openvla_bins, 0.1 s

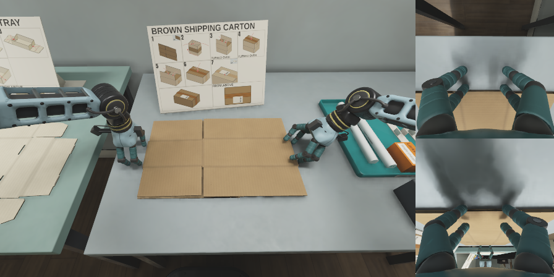R 281 33 632, -50 54 68, 1 79 -62, 58, tips 19 -37 131, 19 37 131, -19 37 131, -19 -37 131. L -236 46 640, 0 62 79, -1 -79 62, 58, tips 19 37 131, 19 -37 131, -19 -37 131, -19 37 131. Base. Head 0 52. Camera 546, 0 -62 -79

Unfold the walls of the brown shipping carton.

126 127 127 128 128 128 132 128 128 128 128 128 128 128 128 128 128 128 128 129 128 128 128 128 129 133 128 128 128 128 128 128 128 128 128 128 128 128 128 128 128 128 128
